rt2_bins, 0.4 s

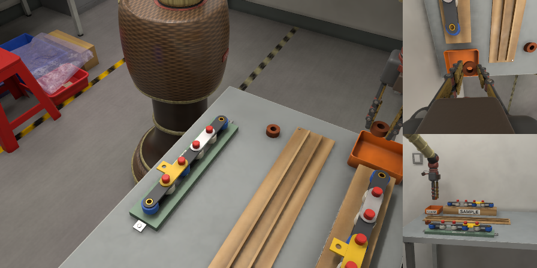R 702 -334 914, -1 0 -100, -98 19 1, 36. Base. Camera 531 -1027 1481, -27 64 -72, 93 37 -1

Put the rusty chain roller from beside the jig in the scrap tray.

0 152 150 89 128 128 128 206 128 128 128
